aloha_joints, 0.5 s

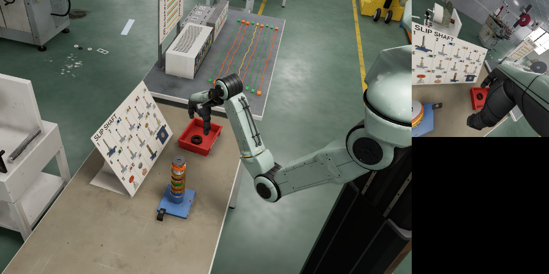R joints 71 27 115 -8 -106 8, 258 -555 1109, 0 0 -100, 10 -100 -1, 56, tips 19 5 149, 20 108 150, 7 52 89, -13 48 80. Torso joints 722. Base. Camera 751 374 1967, -37 -65 -66, -90 43 8
[1.244, 0.477, 2.007, -0.145, -1.853, 0.145, 0.49, 0.019, 0.005, 0.149, 0.020, 0.108, 0.150, 0.007, 0.052, 0.089, -0.013, 0.048, 0.080, 0.722, 0.000, 0.000, 0.000]

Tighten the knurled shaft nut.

[1.262, 0.478, 2.006, -0.123, -1.844, 0.127, 0.49, 0.019, 0.005, 0.149, 0.020, 0.107, 0.150, 0.007, 0.052, 0.089, -0.013, 0.049, 0.079, 0.722, 0.000, 0.000, 0.000]
